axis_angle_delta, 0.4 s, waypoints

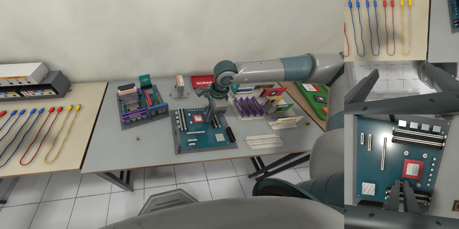R 467 -269 42, 0 0 -100, 99 -10 0, 10. L 426 492 306, 0 0 -100, 3 -100 0, 128. Base. Head -12 52. Camera 128 -14 563, 61 -12 -79, -20 -98 0

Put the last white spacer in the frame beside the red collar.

right position: -0.1 0.0 -0.5; rotation: 0.19 -0.35 -0.92 0.2; gripper: 0.0
left position: 0.0 0.0 0.0
base: 0.0 0.0 0.0
